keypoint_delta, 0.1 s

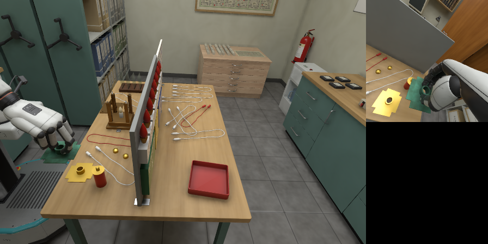R -406 520 560, 6 100 2, 99 -5 -14, 24, tips 21 44 176, 33 89 178, 9 89 178, -15 61 79, -31 59 72. Base. Camera 753, 3 57 82, 100 -6 0

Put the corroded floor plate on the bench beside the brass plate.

R495527475515500495486501499t502523493i498489497m499488495r500500500l501500500 B500500500
